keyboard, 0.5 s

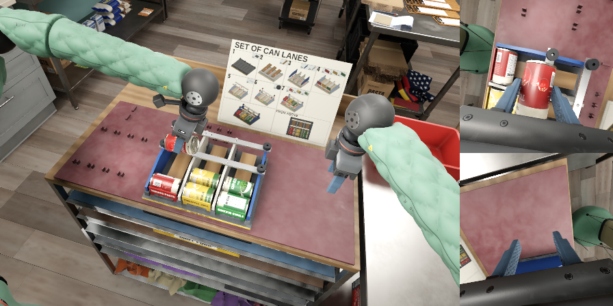R 300 562 424, 0 100 0, -27 0 -96, 56. L -94 595 557, -26 96 8, 27 -1 96, 52. Camera 756, 5 75 66, 100 -7 0

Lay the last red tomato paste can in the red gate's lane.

L> a19 f18 s16 i2 j8 x10
